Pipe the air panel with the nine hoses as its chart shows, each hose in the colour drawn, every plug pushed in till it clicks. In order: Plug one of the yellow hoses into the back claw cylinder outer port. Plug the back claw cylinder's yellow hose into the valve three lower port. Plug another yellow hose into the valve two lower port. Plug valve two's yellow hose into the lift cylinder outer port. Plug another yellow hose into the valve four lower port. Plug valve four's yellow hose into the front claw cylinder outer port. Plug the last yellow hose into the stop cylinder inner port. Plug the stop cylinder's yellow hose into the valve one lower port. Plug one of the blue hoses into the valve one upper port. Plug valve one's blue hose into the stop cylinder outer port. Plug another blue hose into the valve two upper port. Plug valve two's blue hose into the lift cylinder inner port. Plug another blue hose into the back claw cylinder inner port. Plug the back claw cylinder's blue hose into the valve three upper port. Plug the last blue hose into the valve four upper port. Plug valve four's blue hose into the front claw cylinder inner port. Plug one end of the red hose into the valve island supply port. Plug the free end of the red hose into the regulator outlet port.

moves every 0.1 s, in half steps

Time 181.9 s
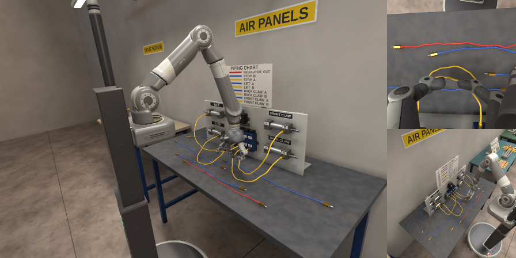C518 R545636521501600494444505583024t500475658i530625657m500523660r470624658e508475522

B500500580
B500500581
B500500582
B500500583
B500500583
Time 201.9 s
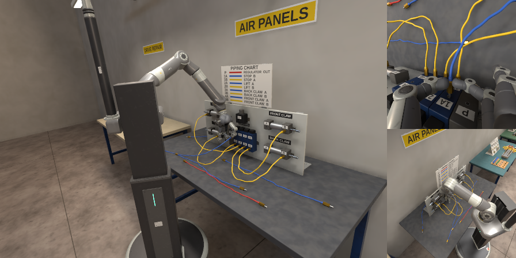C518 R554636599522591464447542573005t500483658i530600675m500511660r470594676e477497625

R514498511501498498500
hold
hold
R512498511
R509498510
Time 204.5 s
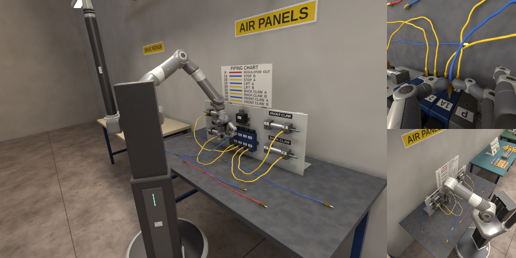C518 R552636599523591464446542573005t500483658i530600675m500511660r470594676e476495625

R507498504
R507500504
R506500505
R506502505
R508502506
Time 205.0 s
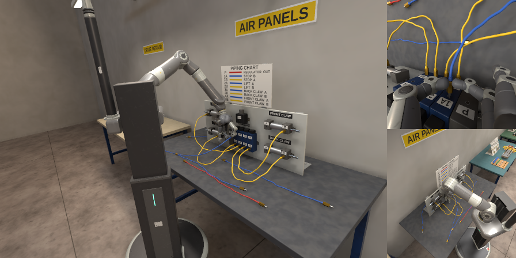C518 R554636599522591464446542573005t500483658i530600675m500511660r470594676e477496625

R509500510
R512500511
R514500513
R517498514
R517498516
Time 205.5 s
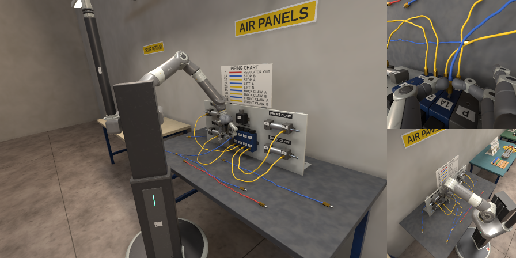C518 R554637599522591464447542573005t500483658i530600675m500511660r470594676e478497625

R501500502500500500500
hold
hold
hold
hold
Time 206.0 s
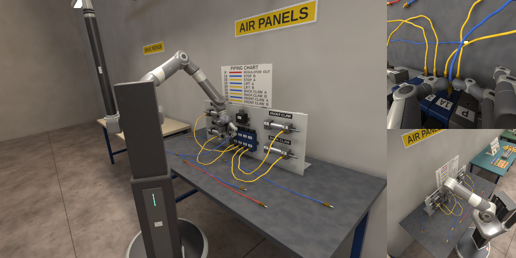C518 R554637599522591464447542573005t500483658i530600675m500511660r470594676e477497625

hold
R501494502502498499500
R498492501
R494494495
R490498493
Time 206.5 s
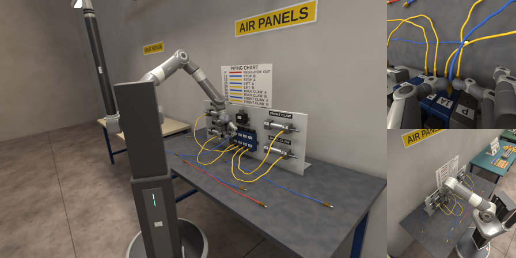C518 R553636599523591465446542573005t500483658i530600675m500511660r470594676e477495624

R492500494
hold
hold
hold
hold
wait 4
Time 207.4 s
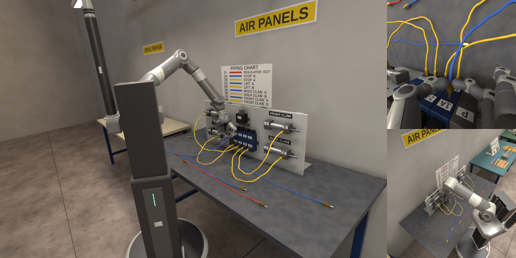C518 R552636598522591465446542573005t500483658i530600675m500511660r470594676e477494624

R502500501
R505500503
R505500503
R505500503
hold
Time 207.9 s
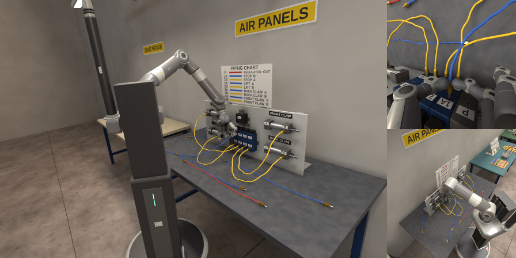C518 R553636599522591465446542573005t500483658i530600675m500511660r470594676e477495624

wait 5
R499502498
hold
R499502498
hold
R500500500
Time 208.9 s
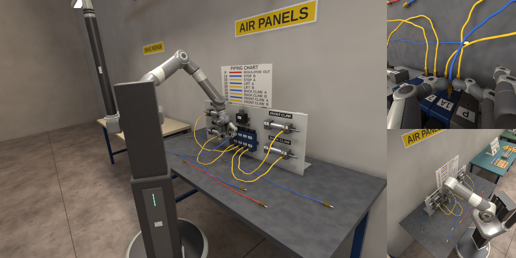C518 R553636599522591465446542573005t500483658i530600675m500511660r470594676e477495624

R502500501
R505500503
R506500505
R506500505
hold
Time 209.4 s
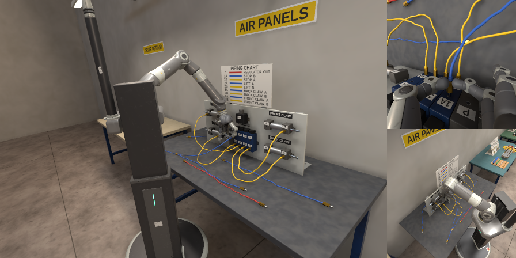C518 R555637599522591465446542573005t500483658i530600675m500511660r470594676e478496624

R503498503
hold
R501498502
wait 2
R503498503
R504498505
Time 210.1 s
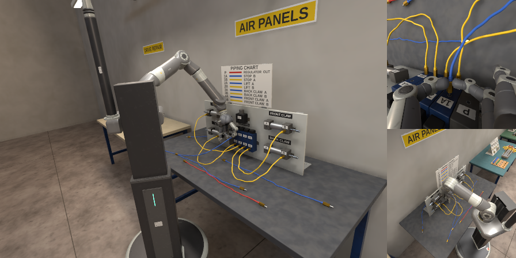C518 R555637600522591465446542573005t500483658i530600675m500511661r470594676e478496624

R506498507
R508498506
R509498508
R509498510
R506498507
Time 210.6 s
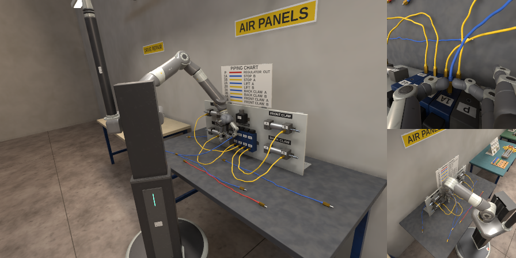C518 R556637600522591464446542573005t500483658i530600675m500511661r470594676e478497624

hold
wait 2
R504498505t500509495m500485491
R503498503t500500501m500499500
Rt500498500m500501500
R500498500t500497500m500503500
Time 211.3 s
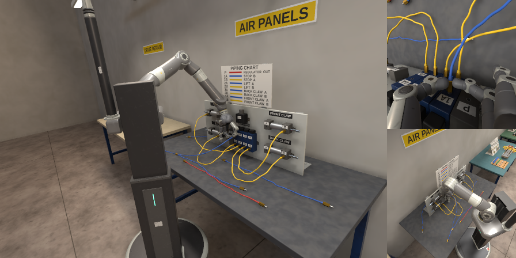C518 R556636601522591465446542573006t500482659i530600675m500512661r470594676e478497624

R491502492499498498500t500496499m500504499
R482506482501496498500t500496500i500502499m500505500r500502499
R479506479503496497500t500499500i500505497m500504500r500506498
R482506480i500514491r500517491
R490504486501498498500t500501500i500518488r500520489
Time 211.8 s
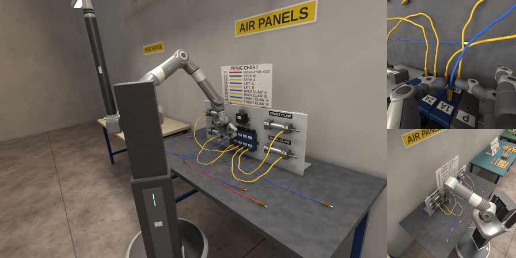C518 R552638597525591467445542573015t500479658i530605672m500517661r470601673e477495624

Rt500501500r500519488
Ri500511491r500514490
Rt500501500i500507494r500509493
hold
Ri500503497r500502498
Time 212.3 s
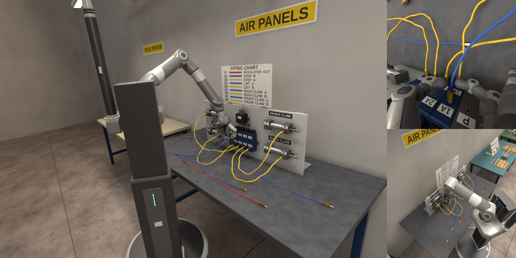C518 R552638596526591467445542572014t500480658i530624658m500518661r470623659e477494624

Rt500504500m500495499r500502498
Rt500505500m500494499
Rt500505500
Rt500504500m500495500
R500500500t500504500m500495500
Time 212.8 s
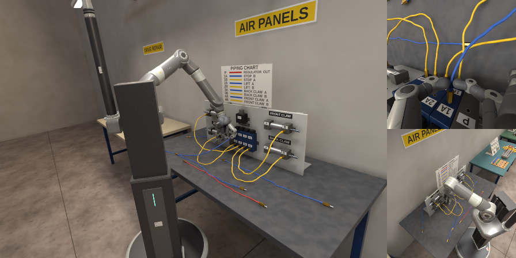C518 R552638596526591467445542572003t500485658i530624657m500512661r470622660e477494624

Rt500504500m500495500
Rt500505499m500494499
Rt500501499m500498499
Rt500507495i500497503m500488493r500501499
Rt500514491i500493506m500478485r500497502
Rt500518487i500493506m500472479r500494505
Rt500517488i500492506m500474481r500492506
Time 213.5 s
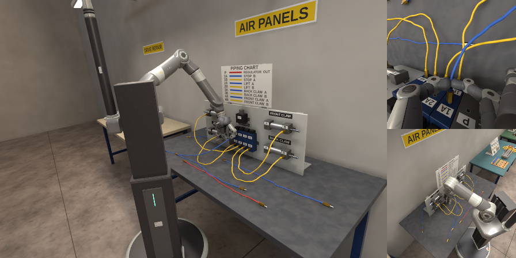C518 R552638596526591467445542572000t500489657i530619662m500507659r470616664e477494624

R501500502t500516489i500492506r500494504
R506500505i500492506r500496503
R508498506i500492505r500499500
R510498507i500492505r500501499
R512498511500500500500i500492505m500475483
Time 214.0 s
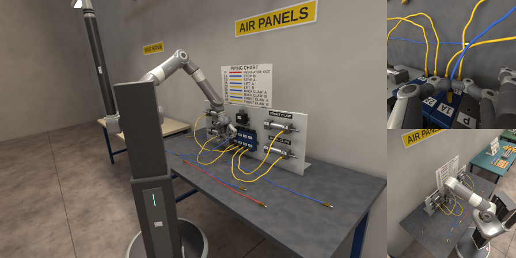C518 R553638596526591467445542572000t500489657i530607670m500507659r470607670e477495624

R512498513i500492505r500495503
R515496515i500493504
R517496516i500496502
R520498517r500497501
R520498519i500498500r500498501
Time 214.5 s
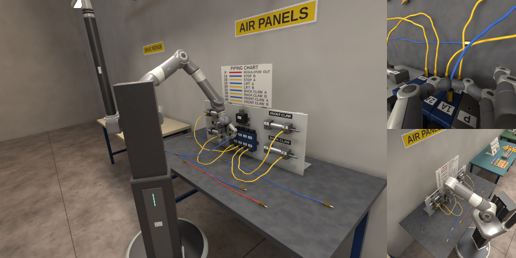C518 R554637597526591467446542573000t500489657i530599675m500507659r470602673e478495624

R520498517r500498501
Rt500516489i500497501r500496502
Rr500497501
Ri500498501
Rr500498501
Rr500498501
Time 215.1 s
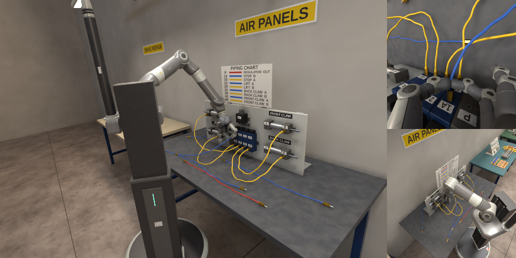C518 R554638598526591467446542573000t500489657i530595676m500507659r470597675e478496624

R512496513t500509493i500507496m500484489r500505497
R509496508t500496499i500520489m500501497r500517490
R506498505t500488500i500522487m500514501r500523485
R503496503t500487501i500516489m500516501r500522485
R495486506t500488501i500513490m500514502
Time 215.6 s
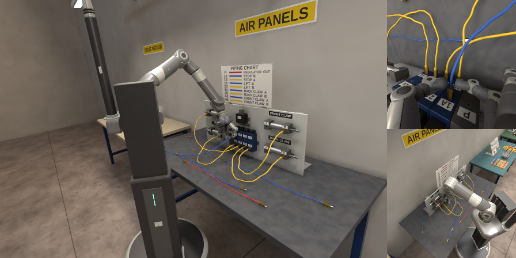C518 R554637598526591467445542572018t500478658i530617663m500520660r470621660e477495624

R489474505t500495501m500506501
R486462510t500498500m500501500
R482456516
R470448519499494504500m500499500
R452446520498488507500t500501500
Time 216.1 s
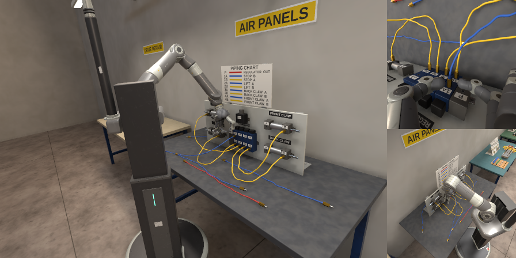C518 R548625602526591468442541570025t500475658i530625657m500523660r470624657e471485623

R424456518497480511500
R403470516498472513500e445444489
R391486513498468515500
R388496508497464518500
R387500506497460520500
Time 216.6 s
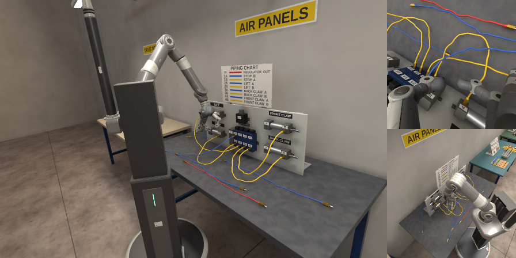C518 R520619606522594473419533548024t500475658i530625657m500523660r470624657e456470619

R386504508498458521500
R385510513500454521500
R387518520499452519500
R392526531499450519500
R397534540502450520500
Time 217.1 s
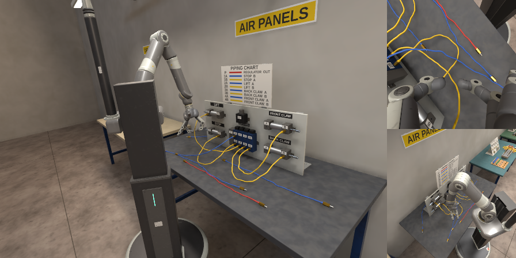C518 R488624613516597481401517504024t500475658i530625657m500523660r470624657e448463615

R403538545504450520500
R405542546503448518500
R404544549504448515500
R404544551506450515500
R404544549506452513500
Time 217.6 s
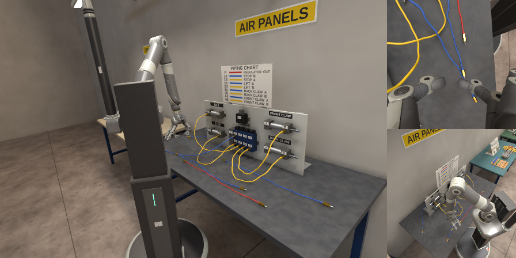C518 R461636626508599490410503456024t500475658i530625657m500523660r470624657e444469623

R406544548506454513500
R404544551507456510500
R406542550507458508500
R406542548507464508500
R410542547506468507500
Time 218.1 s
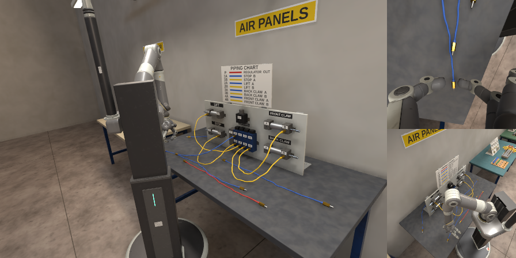C518 R435648640502600498434500425024t500475658i530625657m500523660r470624657e430479636

R420538542506474505500
R435530533506482505500
R464516519
R491504505
R502500499500500500500
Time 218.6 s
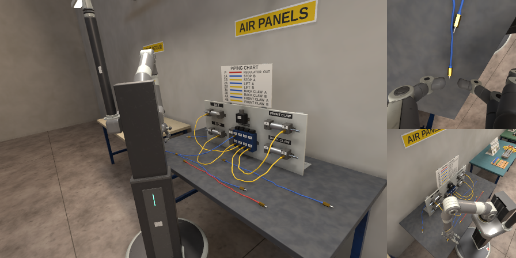C518 R423654646500600500443501418024t500475658i530625657m500523660r470624657e420486641

hold
hold
hold
hold
hold
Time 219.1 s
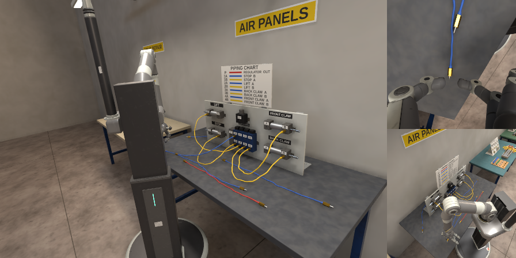C518 R423654647500600500443500418024t500475658i530625657m500523660r470624657e420486641

R504532499500502500500
R508562498500506500500e505560532
R506564500e507564531
R504554501501502502500e499554525
R500542500e495544518
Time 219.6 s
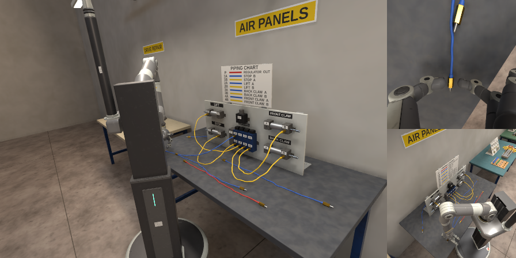C518 R425668646500600500440500420024t500475658i530625657m500523660r470624657e420499648

R498532499e495534512
R500518500
hold
R500500500
hold
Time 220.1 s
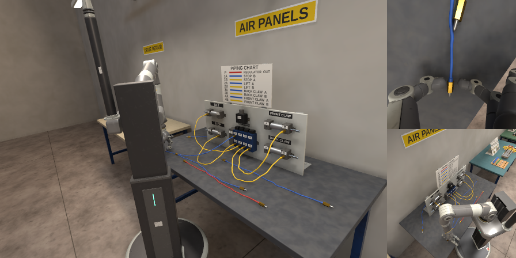C518 R425671646500600500440500420024t500475658i530625657m500523660r470624657e420504649

hold
hold
Rt500504500m500496500
Rm500495500
Rt500504500m500495500
Rt500503500m500495500
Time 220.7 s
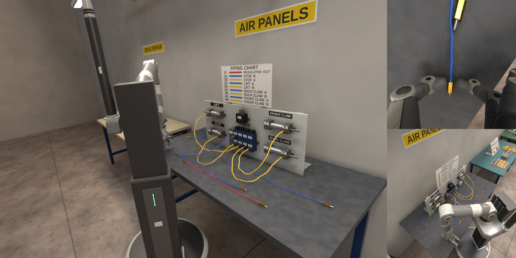C518 R425671646500600500440500420016t500479658i530625657m500519660r470624657e420504650

Rt500503500m500495500
Rt500503500m500495500
Rt500504500m500495500
Rt500504500m500495500
Rt500501500m500495500
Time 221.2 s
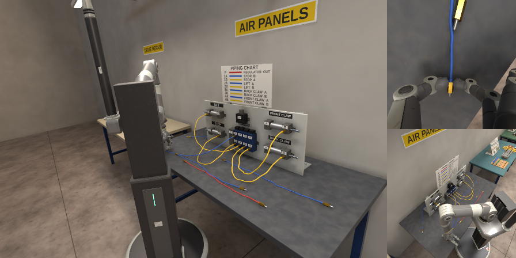C518 R425671646500600500440500420007t500482658i530625657m500513661r470624657e420504650

Rt500505496i500498501m500490494r500497502
Rt500512492i500495504m500480486r500493506
Rt500518488i500493506m500473479r500493506
Ri500492506m500474480r500492506
Rt500519488i500492506m500472480r500492506
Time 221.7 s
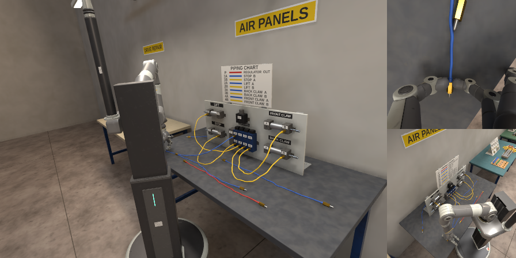C518 R425671646500600500440500420005t500483658i530618663m500511660r470617663e420504650

Ri500492506r500492506
Ri500492505r500492505
Ri500492505r500492505
Ri500492505r500492505
Ri500492505r500492505
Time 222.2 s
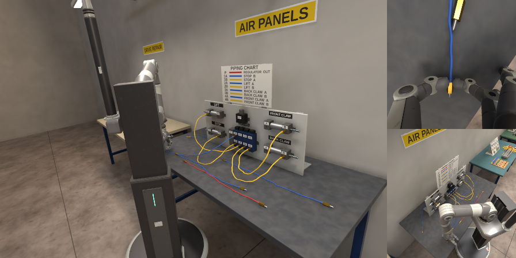C518 R424671646499600500441499420005t500483659i530610668m500512661r470609669e420503649

hold
Ri500492505r500492505
hold
Ri500492505
R503500503i500492505r500494503
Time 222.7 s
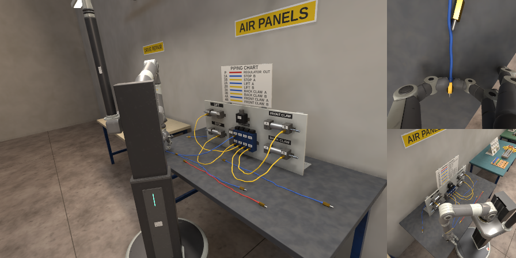C518 R424671646499600499441498420005t500483659i530608670m500512661r470607671e422503649

R503486503
R503470503503504497500
R506454498504508499500i500497501r500494503
R514444492504514501500
R539438483505522503500i500499500r500495502
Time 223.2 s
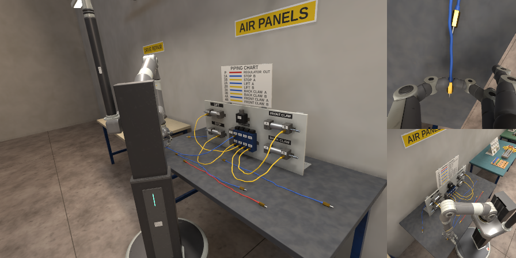C518 R426661646499600502435501424005t500483659i530599674m500512661r470599675e423493645

R561438474506528505500i500497501r500496501
R576442468506534507500i500496502r500497501
R581446464506538507500
R575450466506540507500
R566456470505538509500
